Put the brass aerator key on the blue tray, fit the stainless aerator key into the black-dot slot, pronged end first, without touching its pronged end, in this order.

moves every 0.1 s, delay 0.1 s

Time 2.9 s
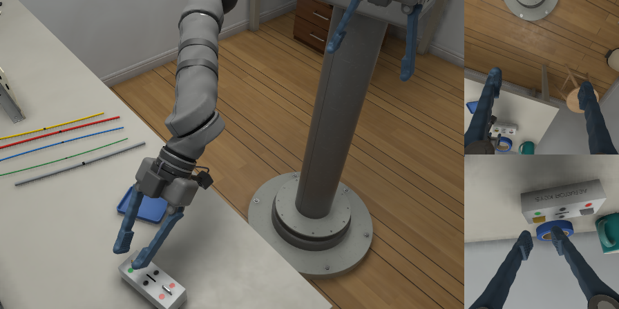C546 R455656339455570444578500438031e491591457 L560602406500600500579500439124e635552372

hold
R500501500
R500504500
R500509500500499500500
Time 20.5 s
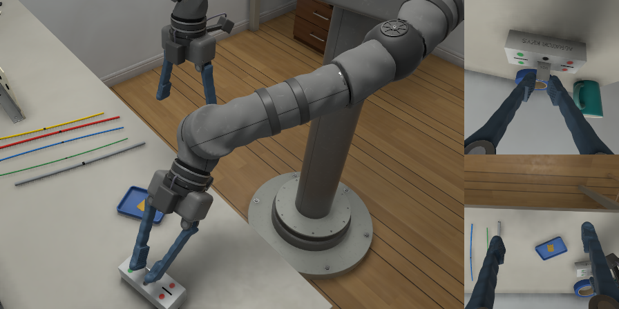C546 R476635413492599490579500438124e450560497 L462657333458574447579500438019e565590398

L500512500
L500514500
L500513500
L500510500
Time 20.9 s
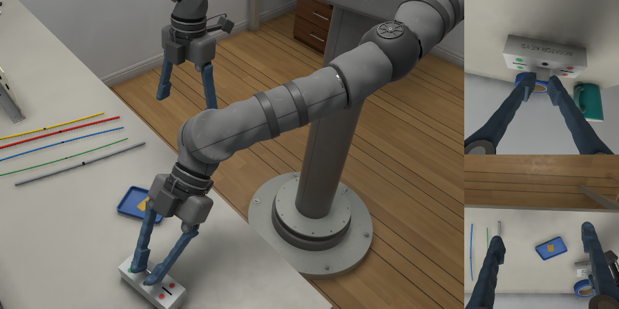C546 R476635413492599490579500438124e450560497 L462660333459574447579500438019e564592399

L500507500
hold
hold
L500501500
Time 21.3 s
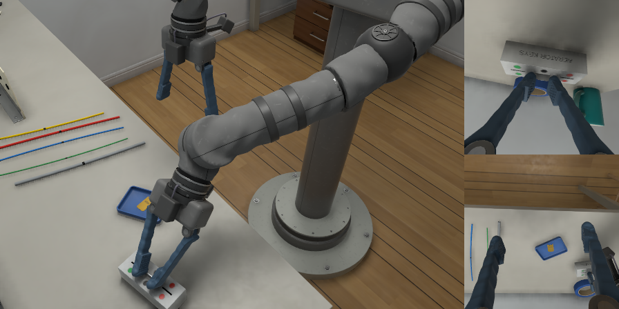C546 R476635413492599490579500438124e450560497 L462663333458574447579500438019e563593401

hold
hold
L500501500500500500506
hold
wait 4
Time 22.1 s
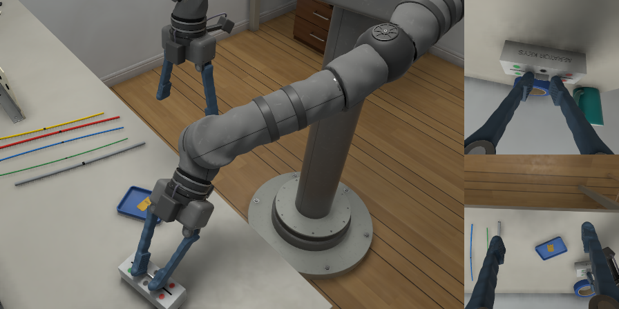C546 R476635413492599490579500438124e450560497 L463663333459574447579500438025e563593401

L499497501
L500488501
L503474503500500500540
L510458507500500500540
L519449513500500500540e539467458
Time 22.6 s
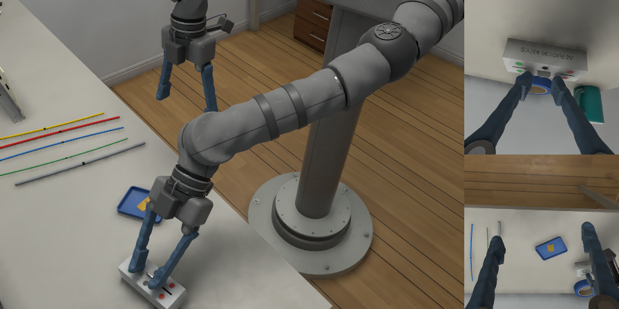C546 R476635413492599490579500438124e450560497 L462660334458574447579500438041e565592399

L528447521501500500540
L532452524501500499540
L529461521501500499524
L521473516
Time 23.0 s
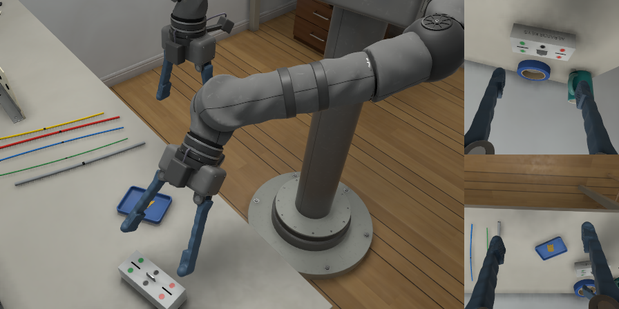C546 R476635413492599490579500438124e450560497 L469645338458574447579500438121e577581386

hold
hold
L502498502500500500500
hold
